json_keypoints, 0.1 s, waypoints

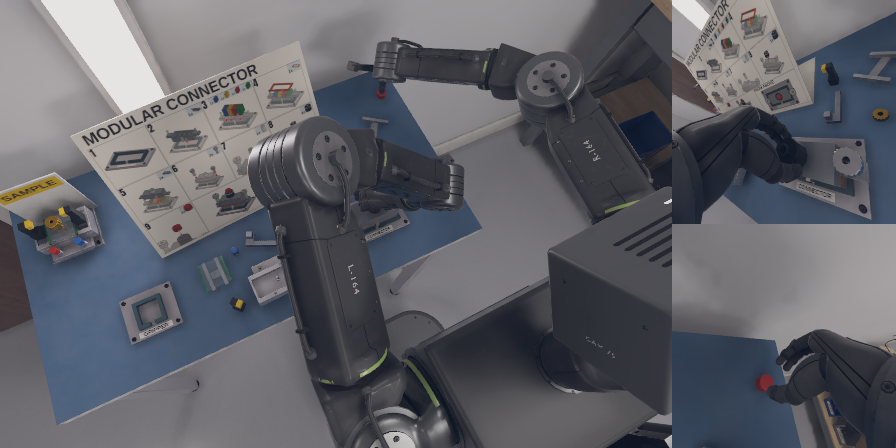R 689 -186 895, 0 0 -100, 73 -69 0, 29, tips 13 19 105, 20 60 106, 6 60 105, -8 34 55, -18 33 50. L 405 -3 945, 0 -1 -100, -77 -64 0, 34, tips 13 -15 105, 20 -62 106, 5 -62 105, -8 -34 55, -18 -33 50. Base. Camera 151 245 1711, 30 -19 -94, -44 -90 4
{"right": {"points": [688.8, -186.8, 1014.9, 671.1, -169.8, 894.9, 706.5, -203.1, 894.8], "thumb": [12.6, 18.6, 105.1], "index": [20.1, 60.0, 105.6], "middle": [5.6, 59.8, 105.3], "ring": [-8.3, 34.1, 55.3], "little": [-18.0, 33.0, 50.0]}, "left": {"points": [405.2, -2.4, 1064.9, 384.5, -20.5, 945.0, 426.0, 14.1, 944.8], "thumb": [12.6, -15.4, 104.7], "index": [20.0, -62.1, 105.6], "middle": [5.4, -62.2, 105.4], "ring": [-8.0, -33.9, 55.4], "little": [-18.0, -32.5, 49.9]}, "base": [0.0, 0.0, 0.000]}

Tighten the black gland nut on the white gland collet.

{"right": {"points": [689.6, -186.3, 1014.5, 671.4, -169.6, 894.6, 707.0, -202.8, 894.4], "thumb": [12.7, 18.5, 105.1], "middle": [5.6, 60.2, 105.3], "ring": [-8.3, 34.2, 55.3], "little": [-17.9, 32.9, 50.0]}, "left": {"points": [404.4, -3.8, 1065.3, 389.1, -23.4, 945.3, 419.6, 15.7, 945.3], "thumb": [12.7, -17.3, 104.6], "index": [20.0, -59.1, 105.6], "middle": [5.4, -59.7, 105.4], "ring": [-8.0, -33.9, 55.6], "little": [-17.7, -32.7, 49.0]}, "base": [0.4, -0.5, 0.001]}
